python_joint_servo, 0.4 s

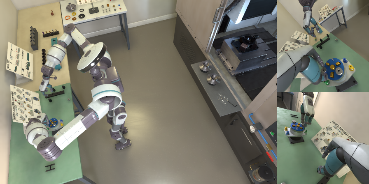R joints 91 74 -101 124 64 -43 25, 543 -268 191, -1 0 -100, 83 56 -1, 19, tips 22 30 153, 22 86 155, 9 54 92. L joints 108 37 -125 104 122 -29 -48, 587 29 157, 2 0 -100, -1 100 0, 14, tips 21 -34 153, 24 -81 155, 9 -56 86. Torso joints 569. Base. Camera -76 993 1805, -11 -52 -84, -96 28 -5
right.servo_j([1.582, 1.298, -1.760, 2.169, 1.120, -0.750, 0.440])
right.gripper.move(0.019)
right.move_thumb(0.022, 0.030, 0.153)
right.move_index(0.022, 0.086, 0.155)
right.move_middle(0.009, 0.054, 0.092)
left.servo_j([1.876, 0.639, -2.184, 1.810, 2.137, -0.513, -0.840])
left.gripper.move(0.014)
left.move_thumb(0.021, -0.034, 0.153)
left.move_index(0.024, -0.081, 0.155)
left.move_middle(0.009, -0.056, 0.086)
torso.move(0.569)
base.move(0.000, 0.000, 0.000)

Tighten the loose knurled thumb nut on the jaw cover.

right.move_index(0.022, 0.085, 0.155)
right.move_middle(0.009, 0.054, 0.093)
left.gripper.move(0.000)
left.move_thumb(0.020, -0.046, 0.151)
left.move_index(0.025, -0.068, 0.153)
left.move_middle(0.009, -0.056, 0.087)
